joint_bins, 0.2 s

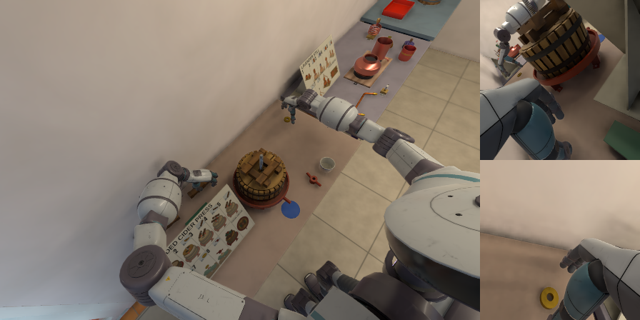R joints 58 46 -33 68 34 -52 33, 850 -555 59, 4 -1 -100, 94 -35 4, 112, tips 21 -8 153, 30 124 155, 6 124 154. L joints 98 33 -103 66 129 -58 -92, 776 134 79, 5 -3 -100, 26 97 -1, 46, tips 22 -25 153, 30 -91 155, 6 -92 154. Torso joints 492. Base. Camera 244 264 1104, 44 -30 -85, -64 -77 -6

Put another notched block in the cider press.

127 128 128 128 128 129 128 240 128 128 128 128 128 128 128 128 128 130 130 124 130 130 139 152 103 128 128 128 128 128 128 128 128 128 129 128 128 128
